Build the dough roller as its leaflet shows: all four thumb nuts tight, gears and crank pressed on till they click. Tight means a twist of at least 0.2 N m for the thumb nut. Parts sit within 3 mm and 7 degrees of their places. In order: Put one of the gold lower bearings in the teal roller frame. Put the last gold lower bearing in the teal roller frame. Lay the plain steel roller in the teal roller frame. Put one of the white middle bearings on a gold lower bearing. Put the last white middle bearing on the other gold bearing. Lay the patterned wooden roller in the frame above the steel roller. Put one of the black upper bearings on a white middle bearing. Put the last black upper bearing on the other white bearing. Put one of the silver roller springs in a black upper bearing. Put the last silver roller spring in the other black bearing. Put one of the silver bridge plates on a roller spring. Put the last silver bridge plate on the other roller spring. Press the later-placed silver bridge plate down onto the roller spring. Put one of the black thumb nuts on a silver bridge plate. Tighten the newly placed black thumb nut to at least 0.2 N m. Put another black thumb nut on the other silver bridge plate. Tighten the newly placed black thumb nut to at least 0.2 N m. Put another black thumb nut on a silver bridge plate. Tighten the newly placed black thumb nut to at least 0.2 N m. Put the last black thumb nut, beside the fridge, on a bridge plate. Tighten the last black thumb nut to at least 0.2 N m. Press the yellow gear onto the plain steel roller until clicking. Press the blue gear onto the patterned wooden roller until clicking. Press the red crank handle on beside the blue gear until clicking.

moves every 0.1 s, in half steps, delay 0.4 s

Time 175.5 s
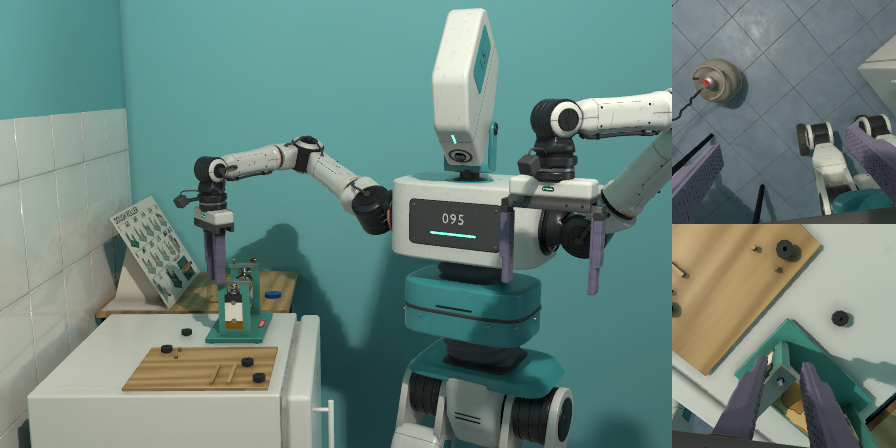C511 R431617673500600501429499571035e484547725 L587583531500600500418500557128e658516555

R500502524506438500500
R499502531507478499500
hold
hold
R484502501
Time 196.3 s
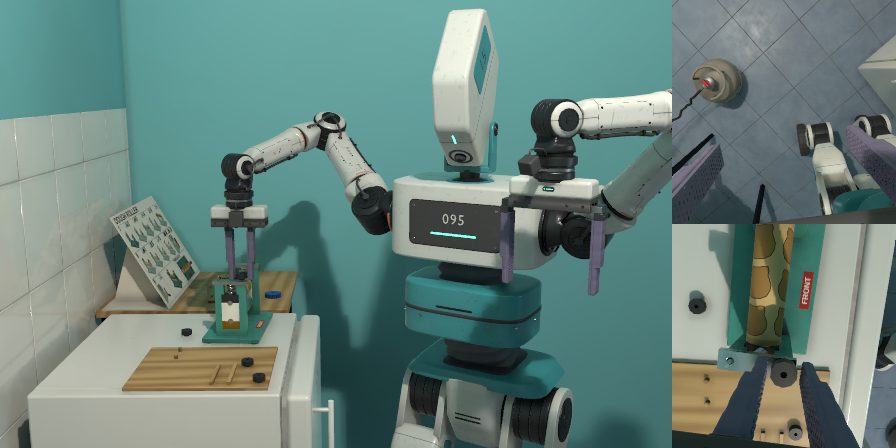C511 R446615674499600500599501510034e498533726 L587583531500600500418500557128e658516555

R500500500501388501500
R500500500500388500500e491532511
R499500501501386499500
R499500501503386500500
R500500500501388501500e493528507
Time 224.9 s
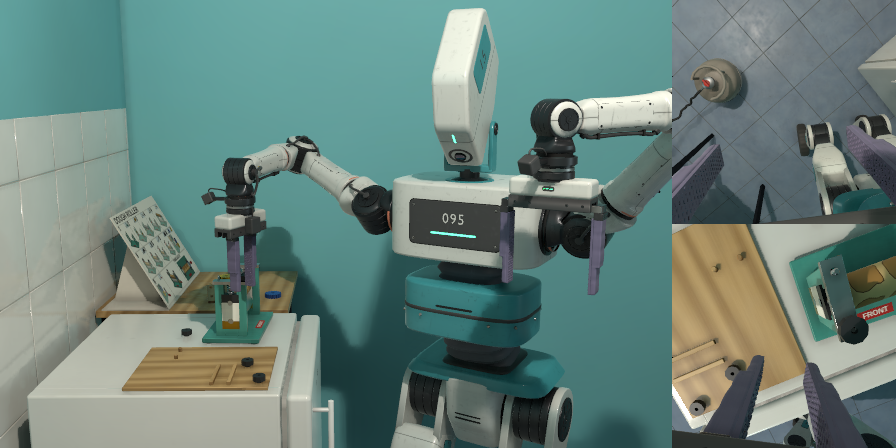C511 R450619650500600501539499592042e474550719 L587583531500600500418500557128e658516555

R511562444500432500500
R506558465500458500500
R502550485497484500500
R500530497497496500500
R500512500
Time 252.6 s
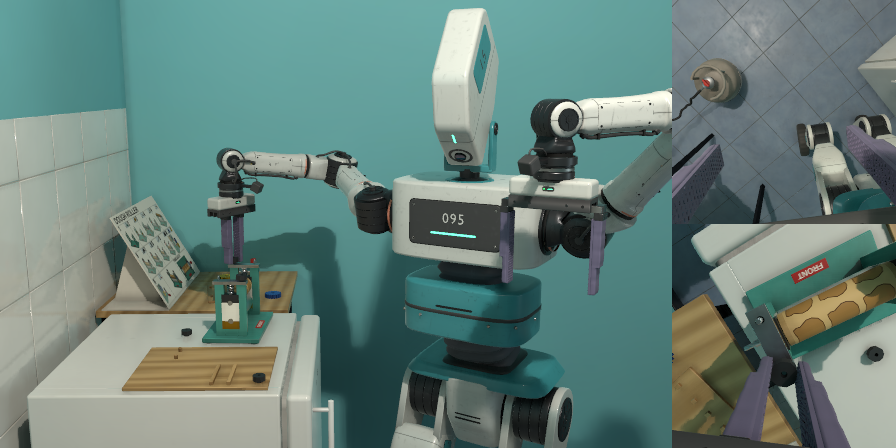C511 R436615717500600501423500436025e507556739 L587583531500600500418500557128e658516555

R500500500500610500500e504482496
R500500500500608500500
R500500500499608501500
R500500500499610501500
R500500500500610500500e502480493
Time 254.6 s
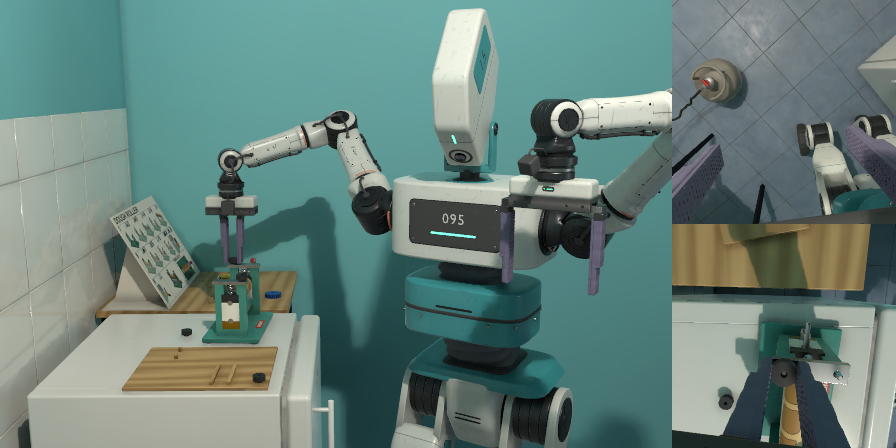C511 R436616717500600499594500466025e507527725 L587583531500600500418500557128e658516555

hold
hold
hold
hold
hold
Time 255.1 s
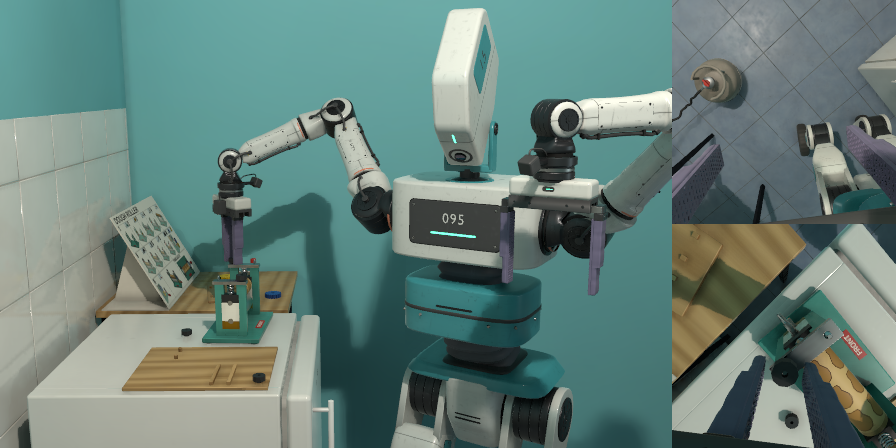C511 R435616717499600500558500419039e506522721 L587583531500600500418500557128e658516555

R501500499500454500500
R501500499500408500500e510534532
R500500500500392500500
R499500501501392501500
R500500500501392501500
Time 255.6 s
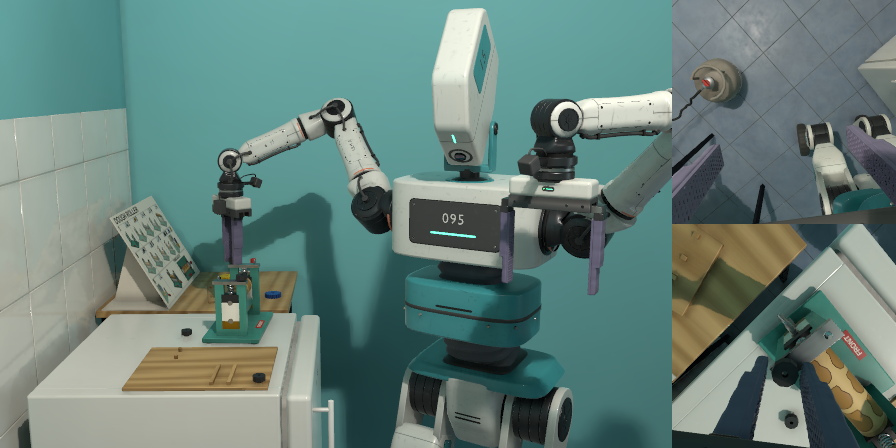C511 R435615717500600500570500428034e507523722 L587583531500600500418500557128e658516555

R501500499501390499500e502540526
R500502500501390499500
R500502500500392500500
R500500500500392500500
R500500500500392500500
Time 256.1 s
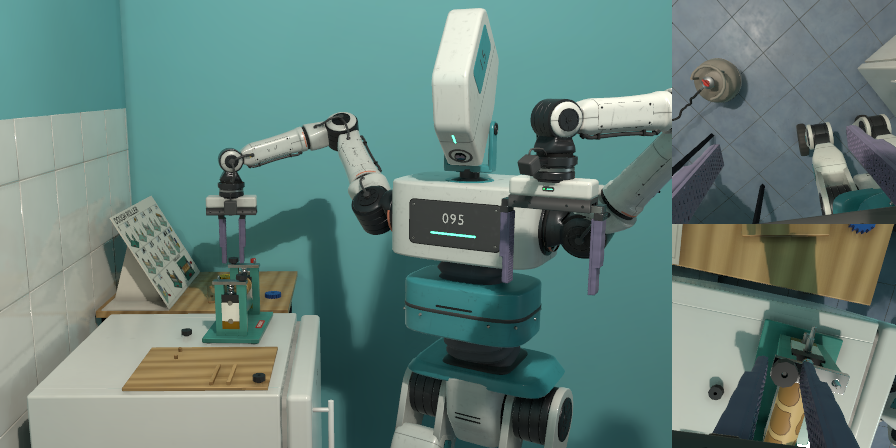C511 R436615717499600500599501514034e508531728 L587583531500600500418500557128e658516555

R500500500500392500500e498534515
R500500500500390500500
R500500500500390500500
R500500500503392500500
R500500500503392500500e497526508
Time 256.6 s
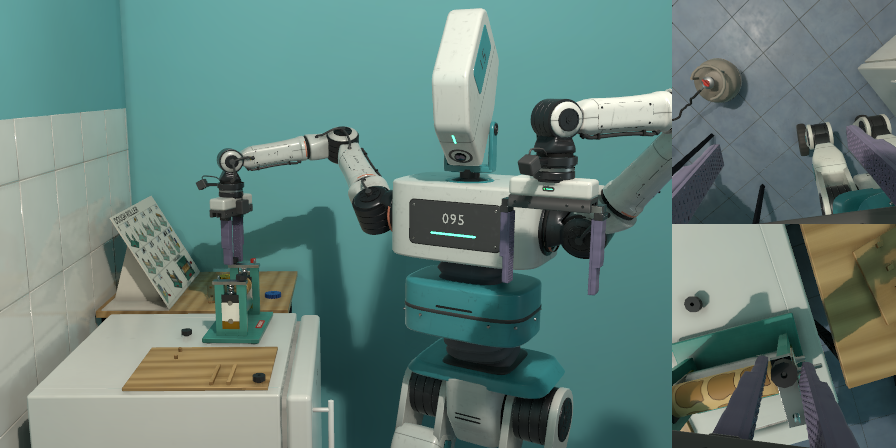C511 R436616717500600500528500596034e509543735 L587583531500600500418500557128e658516555

R500500500500390500500
R500500500499390499500
R500500500501392499500
R500500500500392500500e497522506
R500500500500392500500
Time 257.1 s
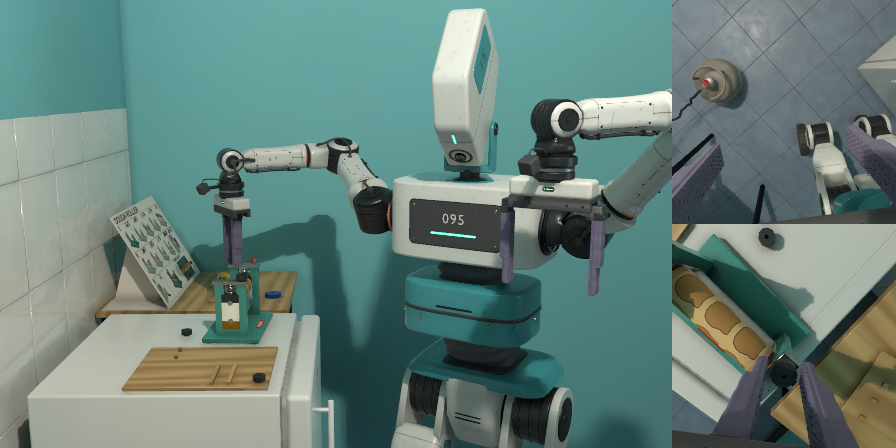C511 R435616717499600500430499572034e508550737 L587583531500600500418500557128e658516555

R500502500500392500500
R501500499501390499500e496520504
R500500500501390499500
R500500500500398500466
R500500500500438500500
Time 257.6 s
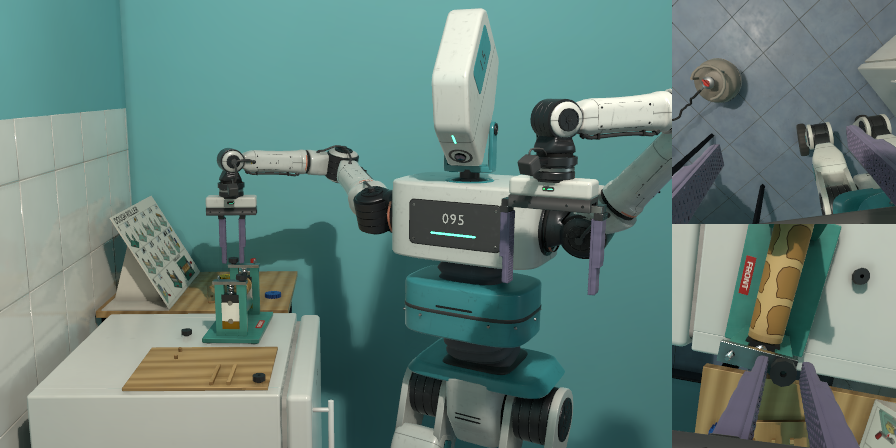C511 R435616717499600500403499476034e508555738 L587583531500600500418500557128e658516555

hold
hold
R500500500500500500500
hold
hold
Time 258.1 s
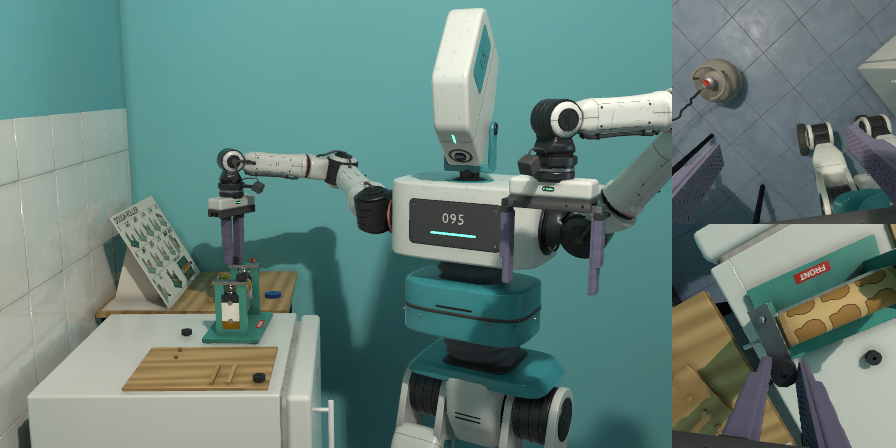C511 R436616717499600500441499419025e507558739 L587583531500600500418500557128e658516555

R500500500500544500500e499496499
R500500500500590500500
R500500500500604500500e500486497
R500500500500606500500
R500500500500606500500
R500500500500604500500e502484496
R500500500500604500500
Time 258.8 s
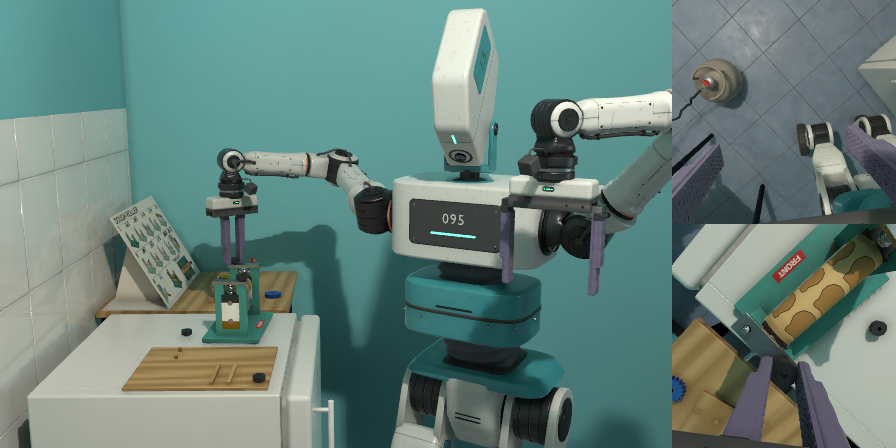C511 R436616717499600500408499460025e508556739 L587583531500600500418500557128e658516555

R500500500500606500500
R500500500500606500500e500482494
R500500500500606500500
R500500500500606500500
R500500500500606500500
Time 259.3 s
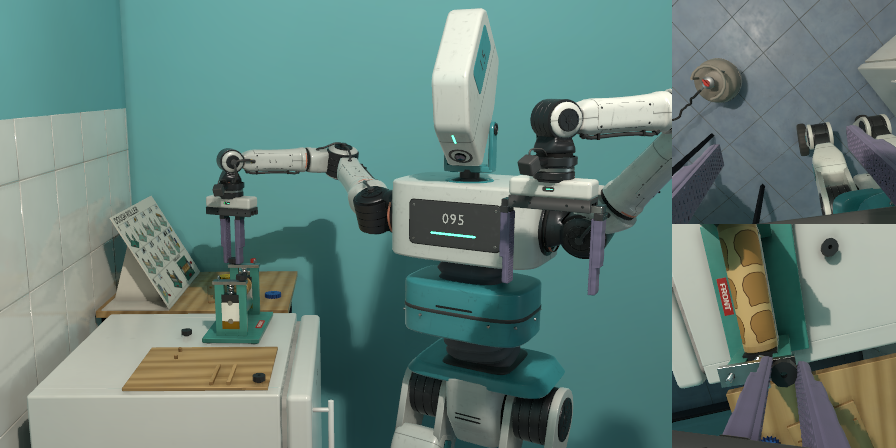C511 R436616717500600501418499557025e508550737 L587583531500600500418500557128e658516555

R500500500500604500500e502480493
R500500500501604501500
R500500500501606501500
R500500500501606501500e500474489
R500500500500606500500
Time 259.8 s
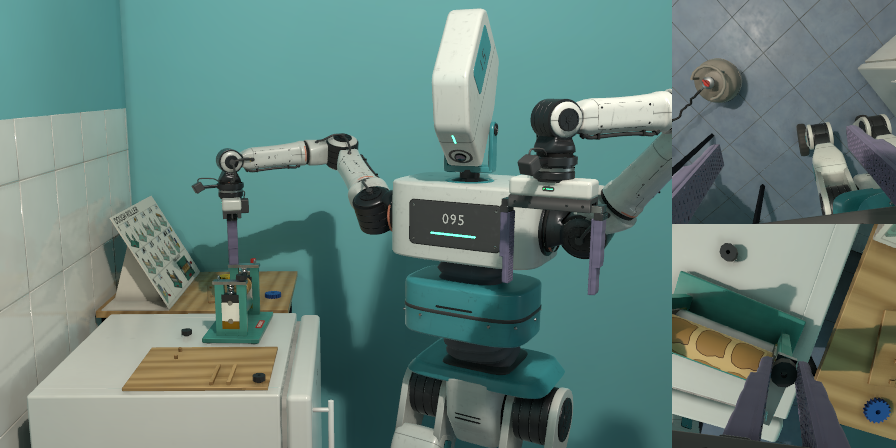C511 R436616717501600501505499600025e508544735 L587583531500600500418500557128e658516555

R499500499500604500500
R499500499501604501500
R499500499501598501515e502474485
R500500500499562501509
hold
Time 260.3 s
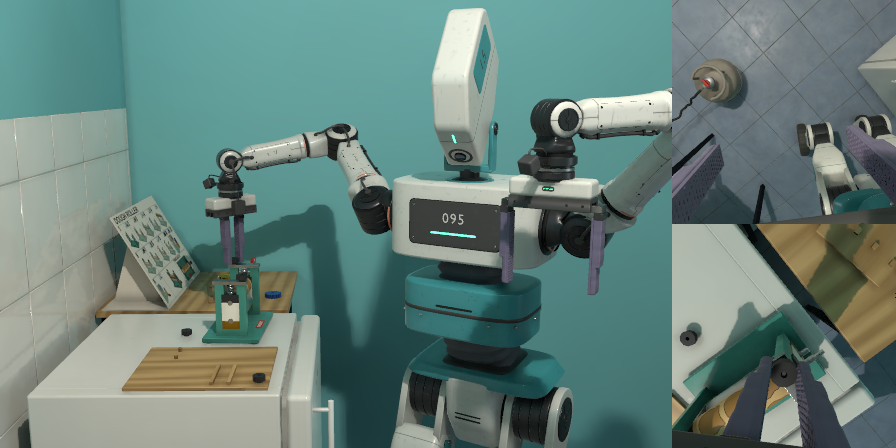C511 R436616717501600500582499557025e508538732 L587583531500600500418500557128e658516555

R500500500501502501500
hold
hold
hold
hold
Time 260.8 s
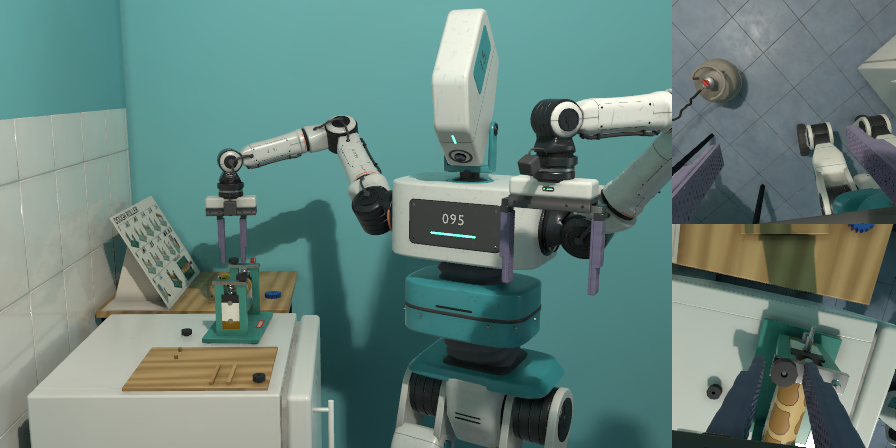C511 R436616717500600500600500504034e508533729 L587583531500600500418500557128e658516555

R499500501500466500500
R499500501500430500500
R499500501500418500500
R500500500500424500466
R500500500500454500500
R500500500500484500500
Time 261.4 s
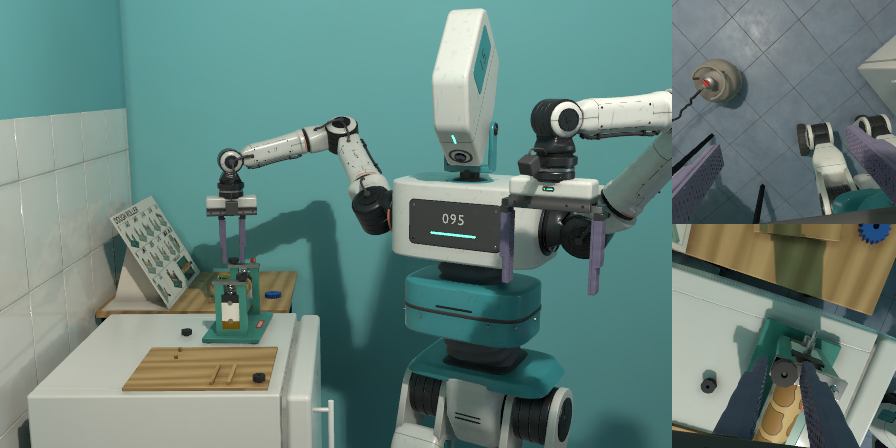C511 R435616717500600500595500530034e508535731 L587583531500600500418500557128e658516555

hold
hold
hold
hold
hold
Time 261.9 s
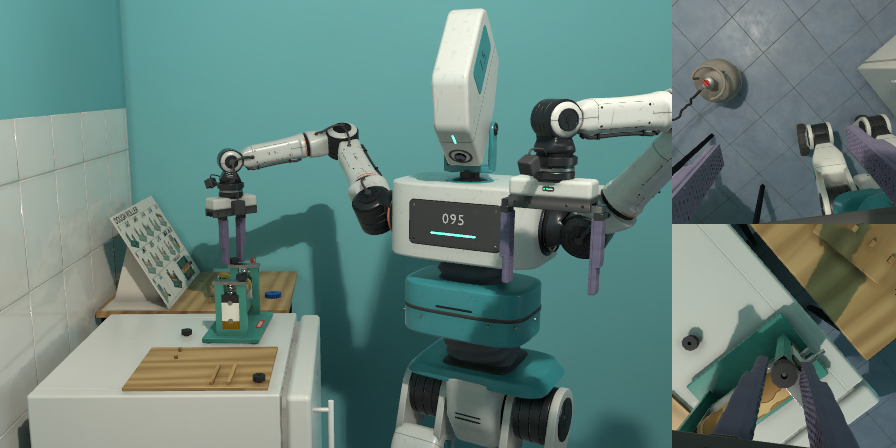C511 R435616717500600500578500562028e509538732 L587583531500600500418500557128e658516555

R499500499500548500500e496492496
R499500499500592500500
R499500499500598500500
R499500499500588500500
R499500499500576500500
R499500499500564500500e495484488
R497500497500552500500
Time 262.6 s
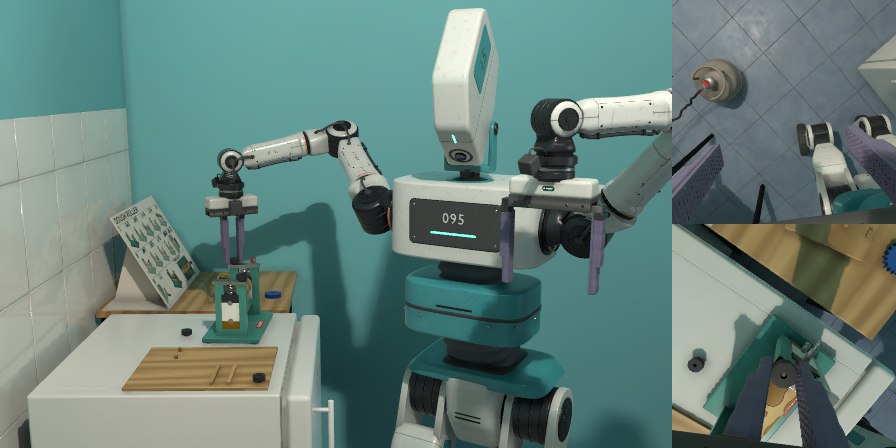C511 R436616717500600500597500523025e508534730 L587583531500600500418500557128e658516555

R497500497500540500500
R497500497500524500500
hold
hold
R500500500500500500500
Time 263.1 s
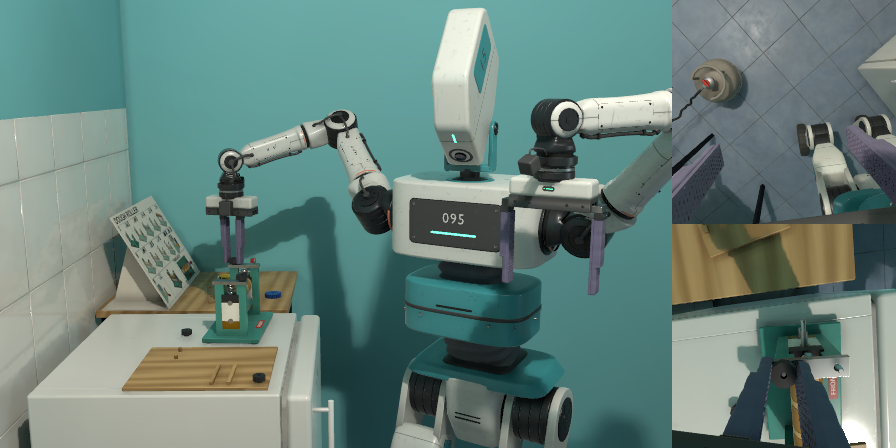C511 R436616717500600500593500463025e508529726 L587583531500600500418500557128e658516555

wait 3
R499500499500500500514
R500500500500500500509
hold
hold
R500500500
hold
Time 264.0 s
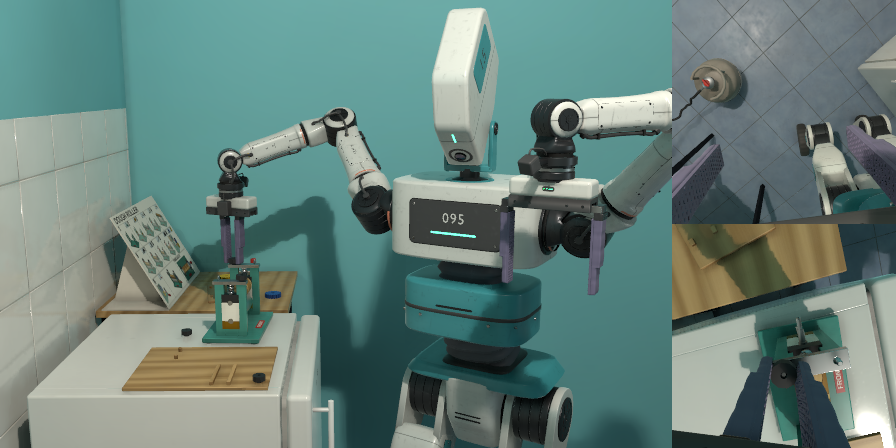C511 R436616717500600501591500458025e507528726 L587583531500600500418500557128e658516555

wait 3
R499472499499502501500
R500446489499498501508e511500503
R509442456500476500500e512522519
R516454426500454500500e503530521
R521478402500442500500e493518510
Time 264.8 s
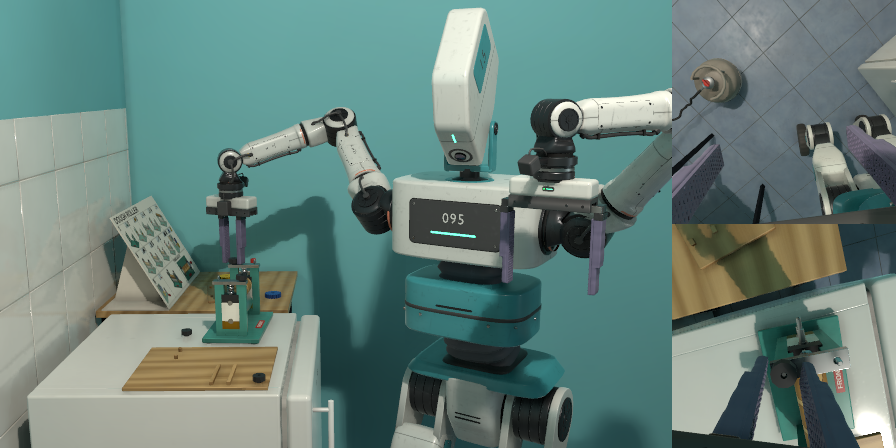C511 R435613717500600500590500457034e508527726 L587583531500600500418500557128e658516555

R524502388500434500500e479512501
R524514382499430499500e466512499
R524514382499430499500e454514494
R524514385499430499500e444516489
R526514384499430499500e434520485
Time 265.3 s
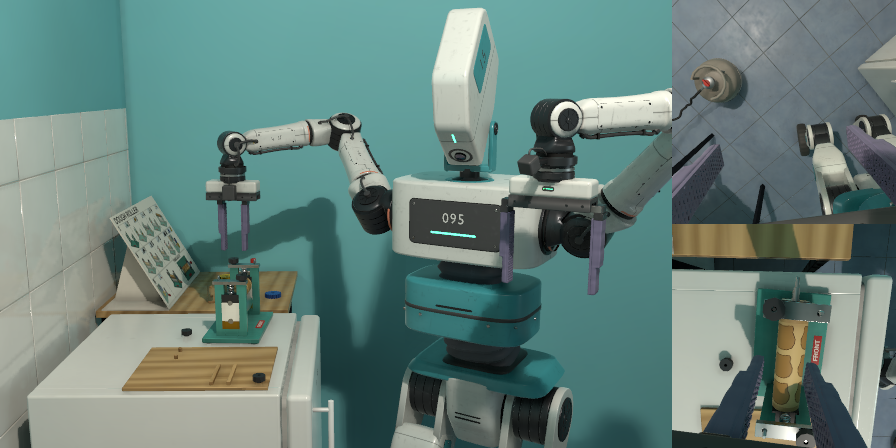C511 R440604696499600501600501499042e508532729 L587583531500600500418500557128e658516555

R524514382497430500500e423524476
R524516382497432500500e414532466
R524516382499432499500
R526514386499432499500
R519510406497444500500
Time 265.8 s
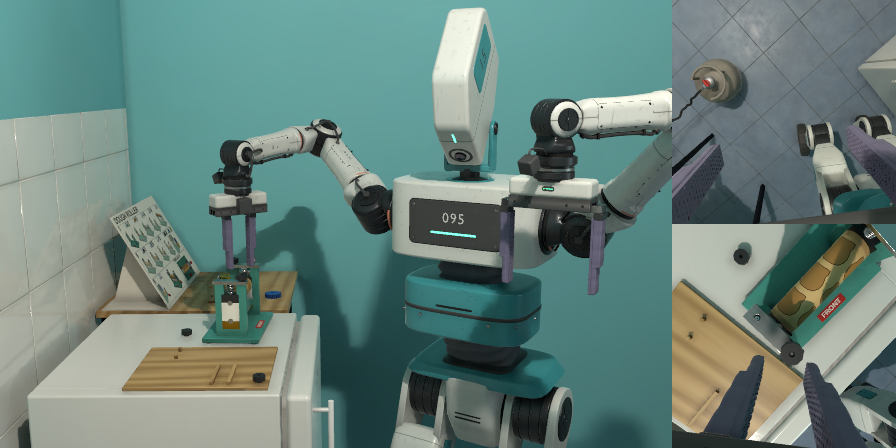C511 R446607667499600501583500556042e495535726 L587583531500600500418500557128e658516555

R514508427497458500500
R512506440497466500500e459510453
R511508438497464500500e484456450
R514510424499456501500e496418430
R518512410499448501500e492424412
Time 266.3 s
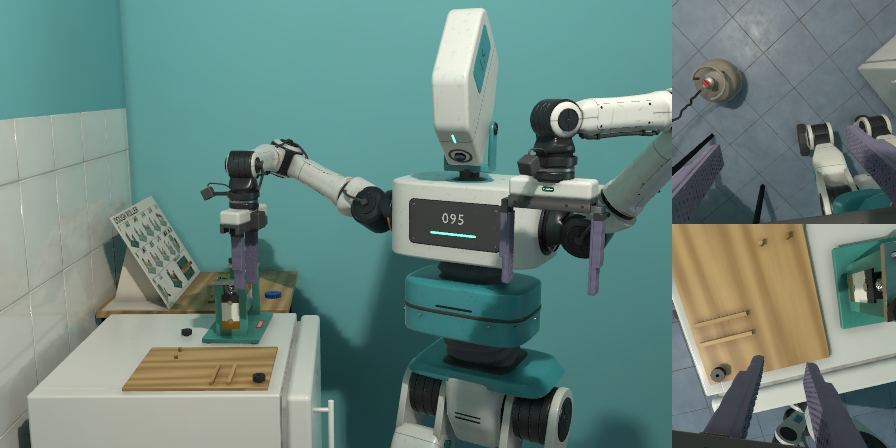C511 R453611636499600500533500594042e467549710 L587583531500600500418500557128e658516555

R519530406497446500500
R518558410497450500500
R513584431497462500500
R507602461497478500500
R501596483497490500500
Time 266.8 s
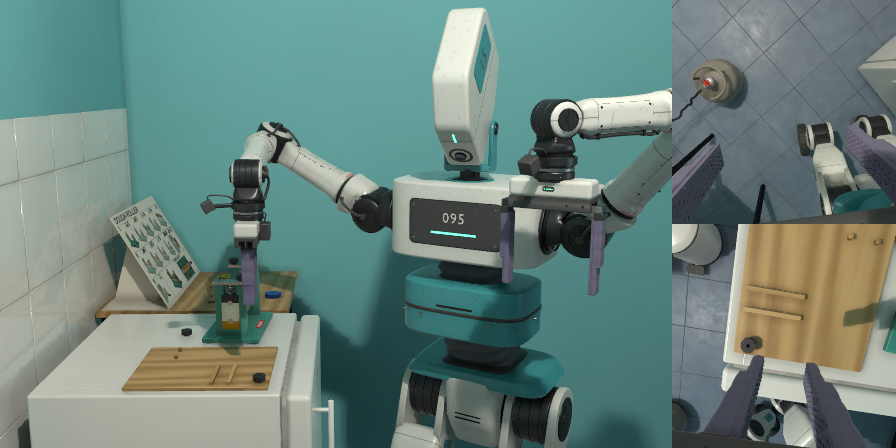C511 R458616615499600501490499599042e463533688 L587583531500600500418500557128e658516555

R499574496
R499544499
R500520500
hold
hold
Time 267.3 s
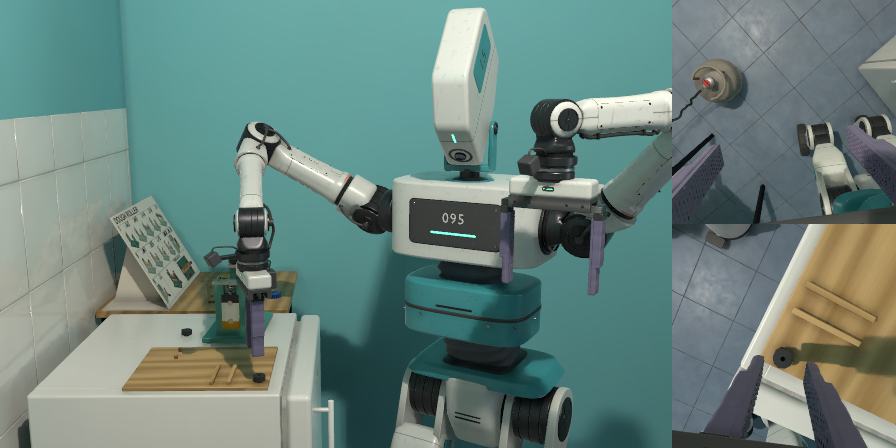C511 R460639605500600501470499595042e458535670 L587583531500600500418500557128e658516555

R500502500
R506518500499498499500
R510536502
R506544503500498500500
R501542501
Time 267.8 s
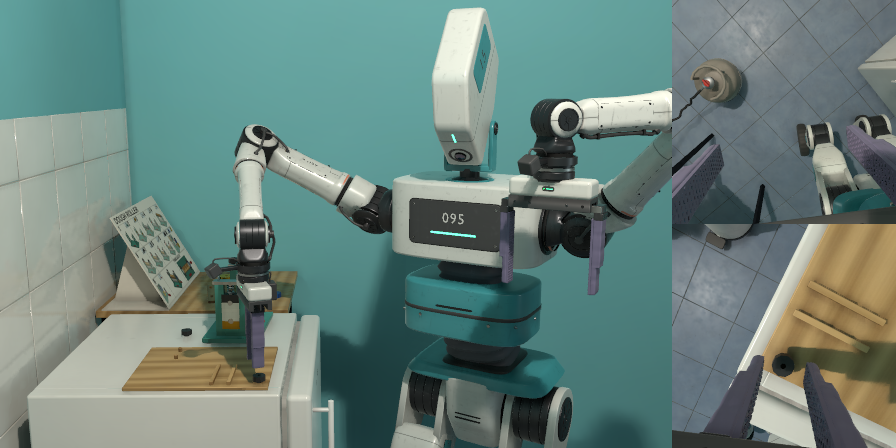C511 R460642605499600500470500595042e457536670 L587583531500600500418500557128e658516555

R500526500
hold
hold
R500498500500500500460
R500500500500500500460
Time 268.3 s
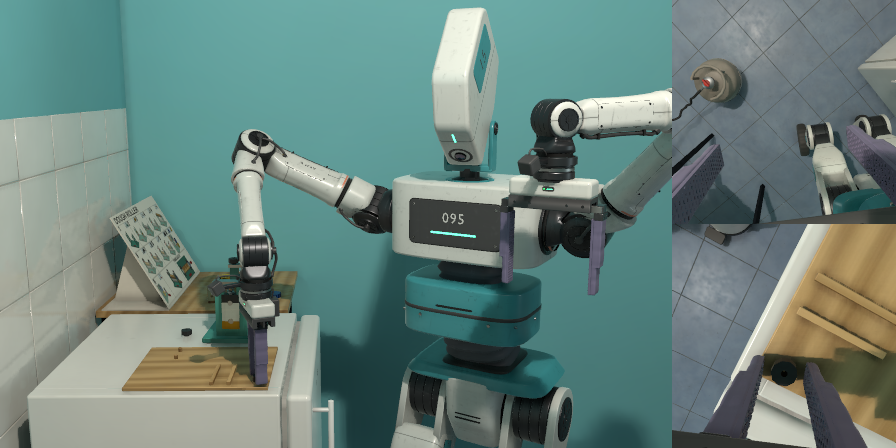C511 R461652606500600500469500595042e456539665 L587583531500600500418500557128e658516555

R500500500500500500460
R500500500500500500468
hold
hold
hold
hold
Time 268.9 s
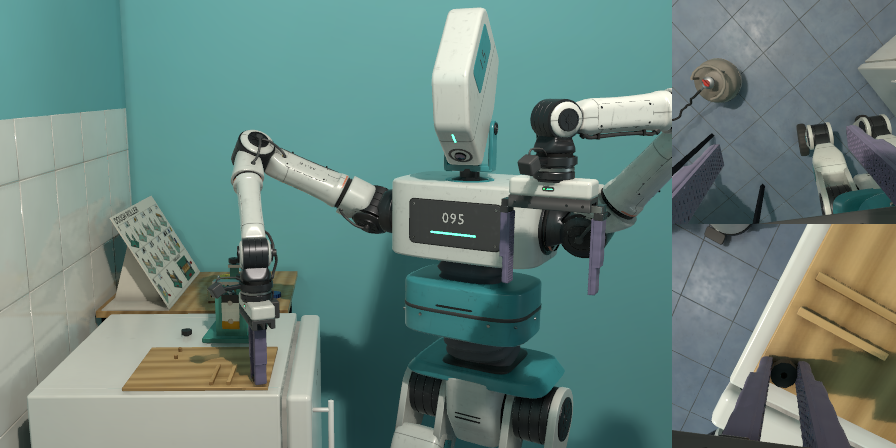C511 R461652606500600500469500595025e456539665 L587583531500600500418500557128e658516555

hold
Re506488492
Re513476482
R500486500
R500460500
R500432503500498500500
R500406511500492500500
R499396528500480500500
R495404556501462499500
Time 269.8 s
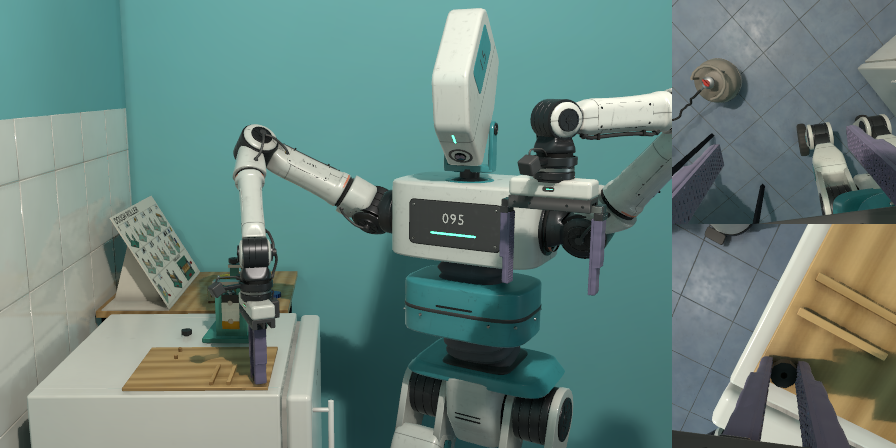C511 R461649606500600500469500595025e458534665 L587583531500600500418500557128e658516555

R493426575503448500500
R491454579503446500500
R491472579503446500500e512554590
R493480578504446502500e520546577
R493484575504446502500e536512562
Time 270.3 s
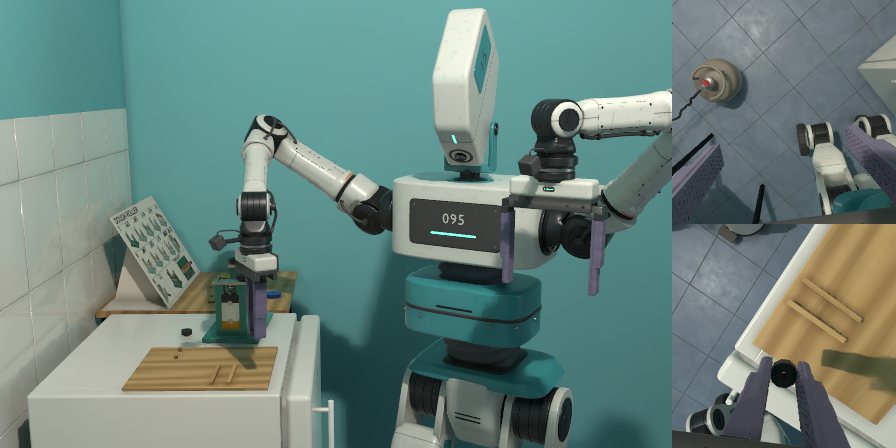C511 R460624614500600498449502586025e463534690 L587583531500600500418500557128e658516555

R491484576506448500500e556474555
R491482582503446500500e573460552
R491478596503434500500e583476563
R489474609503424500500e585496568
R489472614503420500500
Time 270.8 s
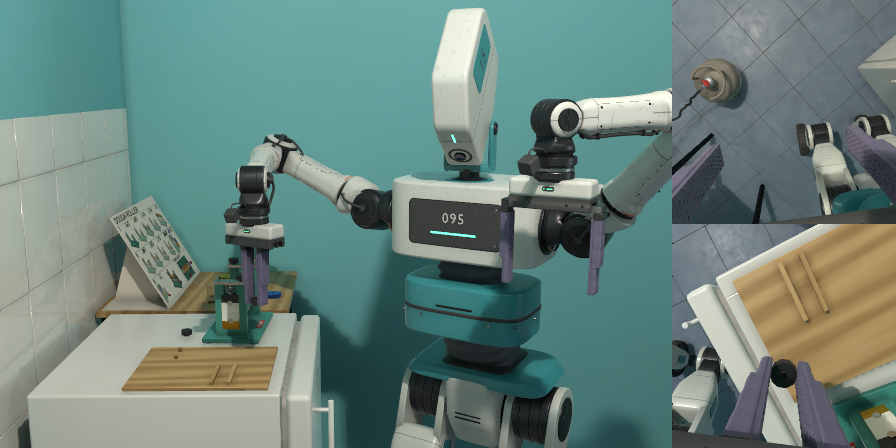C511 R458617635500600498413501550025e472541711 L587583531500600500418500557128e658516555

R487472616503418500500
R488472617503418500500
R487472618503418500500
R487472618504418502500
R487472618504418502500
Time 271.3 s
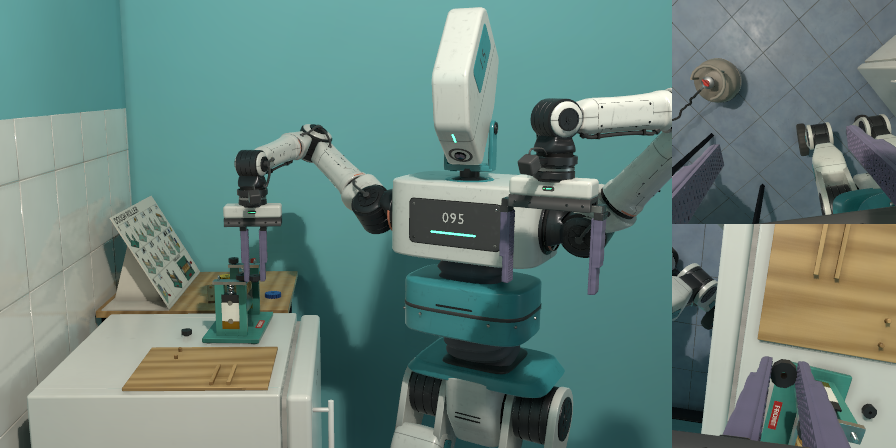C511 R455610662500600498401500484025e496540729 L587583531500600500418500557128e658516555

R487472618504416502500
R488478617503418500500
R489502606503426500500
R490530589504440502500
R494546552504466502500
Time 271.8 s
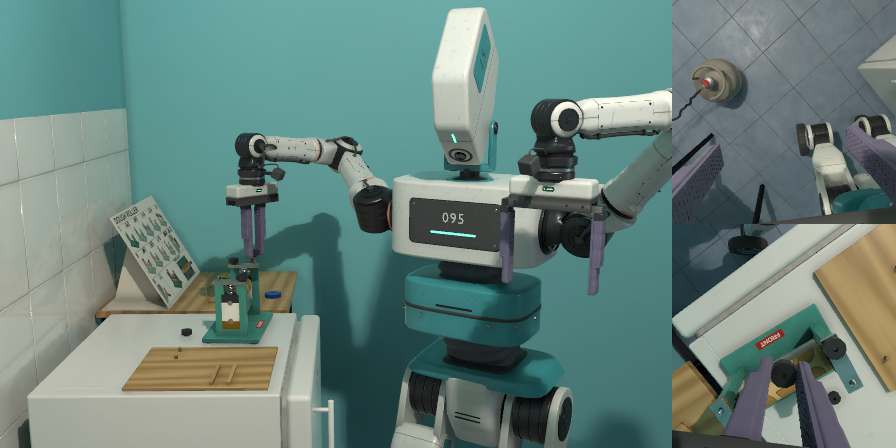C511 R452603694500600498442498418025e513551739 L587583531500600500418500557128e658516555

R498548518504488502500
R497530503
R499510501
R499502501
hold
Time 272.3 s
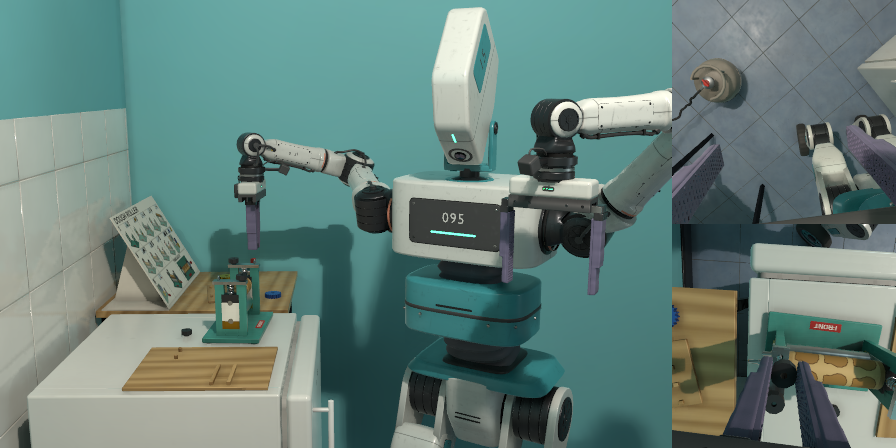C511 R450608716500600498491499400025e518559741 L587583531500600500418500557128e658516555

hold
R500500500
R503504500
R504510502501502499500
R504510502
R500510500
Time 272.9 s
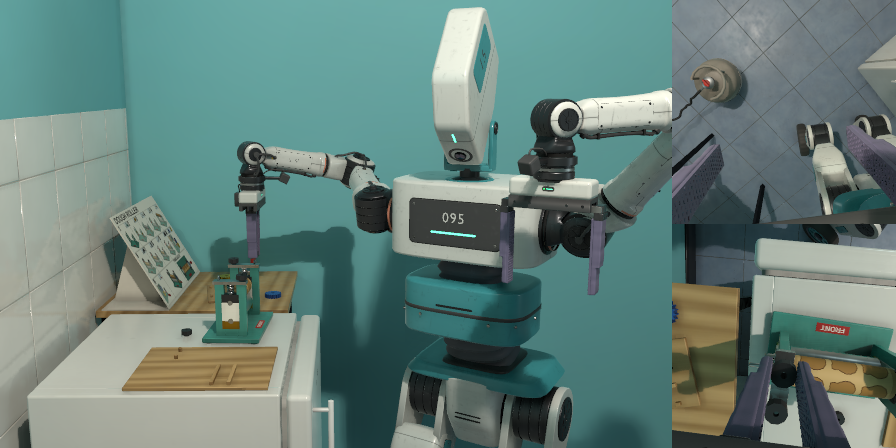C511 R449611716500600500491500400025e519559741 L587583531500600500418500557128e658516555

R500512500
R500510500
hold
hold
R500500500500546500500e499496499
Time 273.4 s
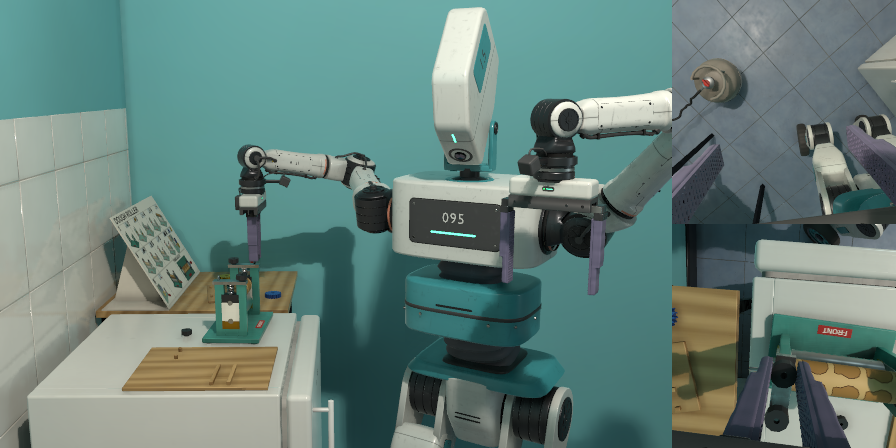C511 R450614716500600500491500400025e519560741 L587583531500600500418500557128e658516555

R500500500500594500500
R500500500500610500500
R500500500500610500500e504478496
R499500499500610500500
R499500499500610500500
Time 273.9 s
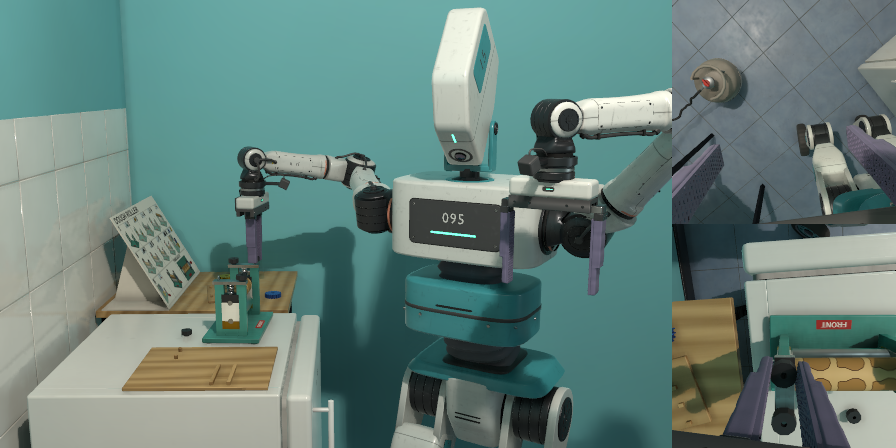C511 R450615716500600500467500406025e519560741 L587583531500600500418500557128e658516555

R500500500501610501500e504482496
R500500500500610500500e501494499
R499500501500610500500e501494499
R499500501501610501500e503498500
R499500501500610500500e500500500
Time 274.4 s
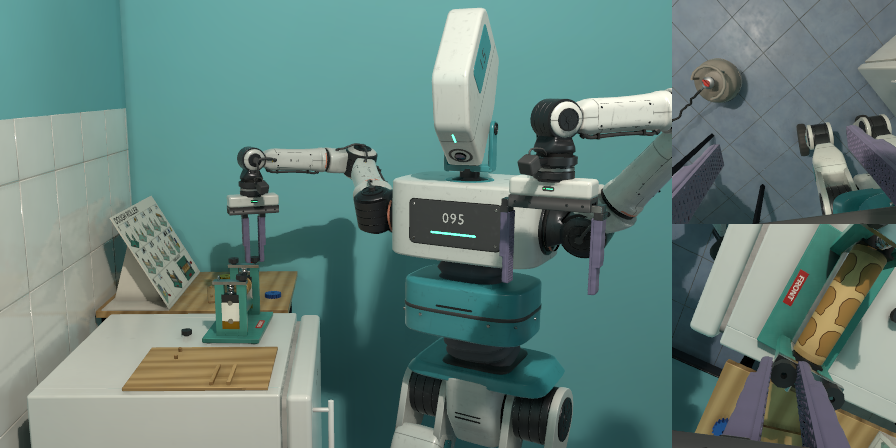C511 R450615716500600500400500493025e520552740 L587583531500600500418500557128e658516555

R499500501500610500500e500500500
R499500501501610501500e504502502
R499500501501610501500e501502501
R499500501501610501500e501502501
R500500503501610501500e503500500
